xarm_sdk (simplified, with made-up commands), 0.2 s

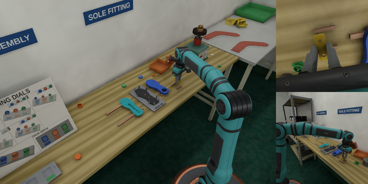R 528 -470 58, 0 0 -100, 24 97 0, 20. Camera 176 638 976, 39 -62 -68, -85 -53 -1
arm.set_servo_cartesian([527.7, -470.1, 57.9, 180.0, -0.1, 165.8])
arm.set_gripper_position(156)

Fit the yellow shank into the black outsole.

arm.set_servo_cartesian([549.3, -430.1, 98.5, 180.0, -0.1, 165.8])
arm.set_gripper_position(1)
